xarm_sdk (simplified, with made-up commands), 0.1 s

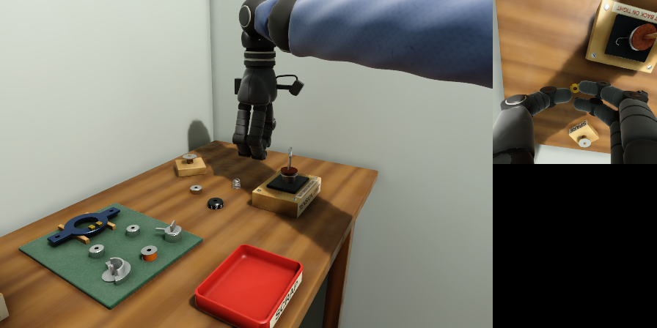R 910 -56 48, 0 0 -100, -76 65 0, 5, tips 0 -16 159, 15 15 161, -15 9 159. Base. Camera 287 188 289, 88 -31 -37, -33 -94 1
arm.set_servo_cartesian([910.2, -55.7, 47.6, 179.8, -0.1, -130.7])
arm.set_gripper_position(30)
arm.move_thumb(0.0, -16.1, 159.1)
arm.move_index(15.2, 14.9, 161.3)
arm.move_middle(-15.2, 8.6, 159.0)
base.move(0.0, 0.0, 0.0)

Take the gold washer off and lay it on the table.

arm.set_servo_cartesian([923.6, -54.3, 19.8, 180.2, 0.4, -131.2])
arm.set_gripper_position(0)
arm.move_thumb(0.0, -12.7, 157.5)
arm.move_index(15.2, 9.0, 158.2)
arm.move_middle(-15.2, 8.5, 158.9)
base.move(0.1, 0.0, 0.0)
